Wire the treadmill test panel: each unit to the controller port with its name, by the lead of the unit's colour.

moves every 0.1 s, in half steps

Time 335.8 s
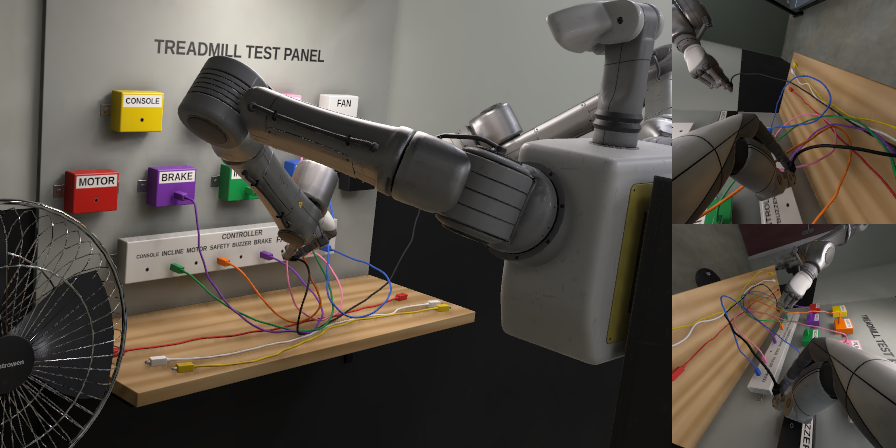C511 R544578763454571553425500434000t517540633i517563635m507549568r489547560e659506719 L487606701449573546432499427000t517461634i518438636m507451568r489453560e462526589

R449494548500478500500t502526489e424524528 L441536562504516498500t503472488
R457498539t502526489e438532524 L449530548t503472488
R468498531500496500500t502526489e452528518 L463522536t503472488
R481496518t502524490i505475489m500500499 L475510521t503472488
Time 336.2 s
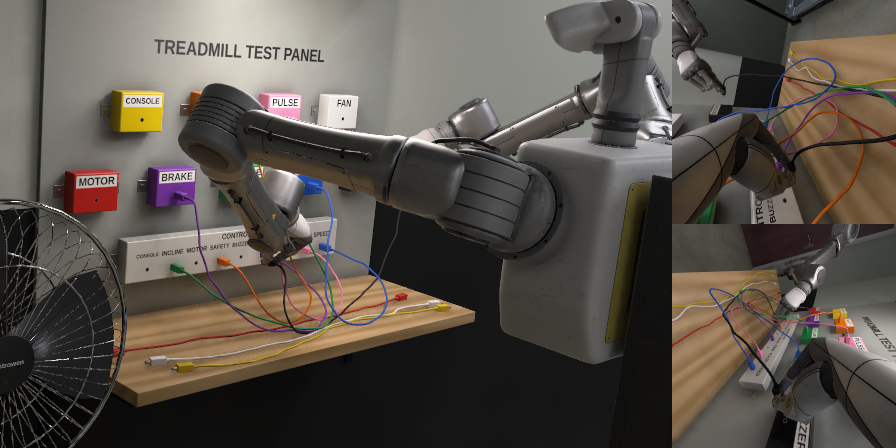C511 R535578771450571549430500428000t517540633i517563635m507549568r489547560e647510723 L477612711452572549428500430000t517461634i518439636m507451568r489453560e463536593

R492496506t501516494i503483493 L490504507500500500500t503472488
Rt500510497i502488496 Lt502478492i503524490
Rt500510497 Lt501486496i501516495m500500499
Rt500511497 Lt501487496i501515495
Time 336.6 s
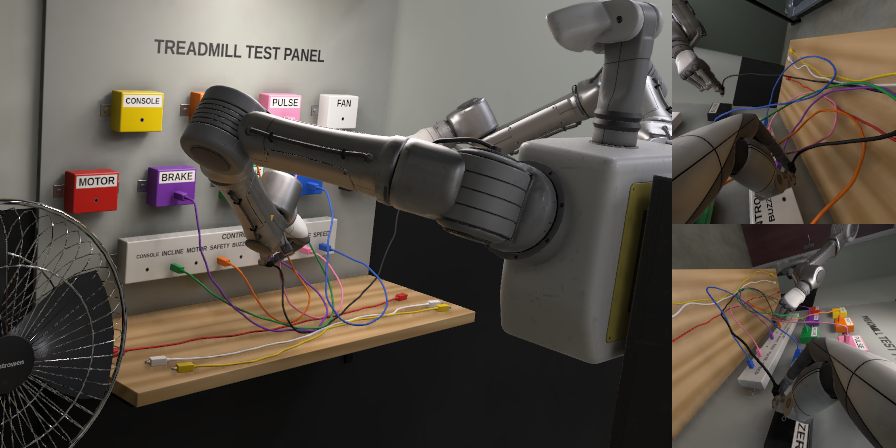C511 R534578771450571549430500429001t517539634i517563635m507549567r489547560e646511724 L476613712452573549428500430001t516462634i517439636m507451567r489453560e463537594

Rt500512496 Lt501486496
R500498497t500512496 Lt502485495i503516494
R500498497t500512496 Lt502484495m500500501
Rt500512496 L498498496t502484495
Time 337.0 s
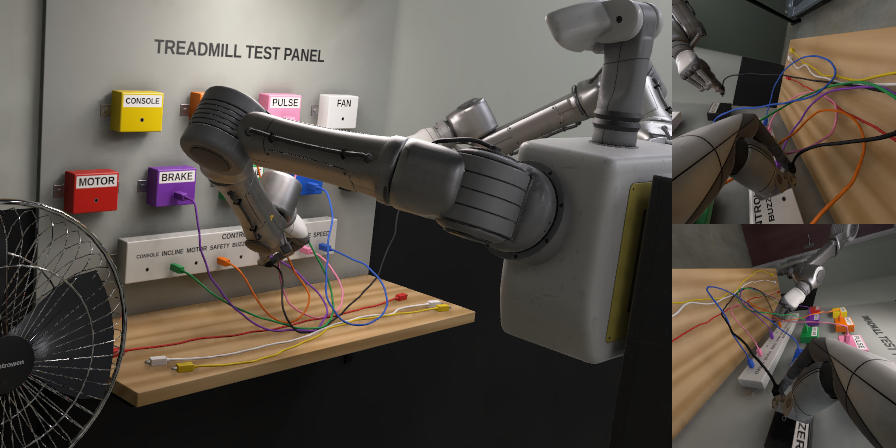C511 R534578772450571549430500429001t517539634i517563635m507549567r489547560e646511724 L476613712452573549428500430001t516463634i518439636m507452567r489453560e463537594

Rt500512496 Lt501485495
Rt500512496 L498498496t501485495
Rt500512496 Lt501485495
Rt500512496 Lt501485495
Rt500512496 Lt501485495
Rt500512496 Lt501485495
R499498499t500512496 L497498500t501485495
